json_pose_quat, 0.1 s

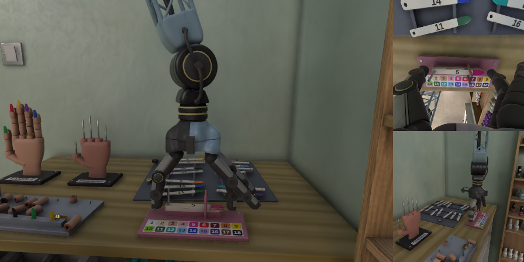R 336 -480 45, 0 -2 -100, -26 -97 2, 139, tips 0 -82 176, 30 125 157, 0 80 178, -30 124 158. Base. Camera -134 -397 284, 97 -18 -18, -18 -98 0
{"arm": {"position": [0.336, -0.480, 0.045], "rotation": [0.008, 0.992, -0.129, -0.001], "gripper": 0.139, "thumb": [0.000, -0.082, 0.176], "index": [0.030, 0.125, 0.157], "middle": [0.000, 0.080, 0.178], "ring": [-0.030, 0.124, 0.158]}, "base": [0.000, 0.000, 0.000]}

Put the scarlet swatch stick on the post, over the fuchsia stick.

{"arm": {"position": [0.360, -0.482, 0.060], "gripper": 0.130, "thumb": [0.000, -0.077, 0.177], "index": [0.030, 0.122, 0.160], "middle": [0.000, 0.074, 0.180], "ring": [-0.030, 0.123, 0.159]}}
